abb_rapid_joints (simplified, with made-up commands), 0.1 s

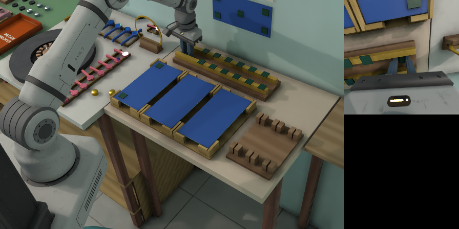R joints 24 57 73 4 50 5, 676 -257 25, 3 4 -100, 52 86 5, 21. Torso joints 523. Base. Camera -527 -578 962, 67 23 -71, 22 -97 -11
MoveAbsJ [23.6,56.7,72.7,3.7,50.1,5.2], v10, fine, tool0;
g_MoveTo 21.4;
Set_torso [523.3];
Set_base [0.0,0.0,0.0];

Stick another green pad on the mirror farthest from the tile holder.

MoveAbsJ [23.5,56.1,73.0,3.7,50.4,5.2], v30, fine, tool0;
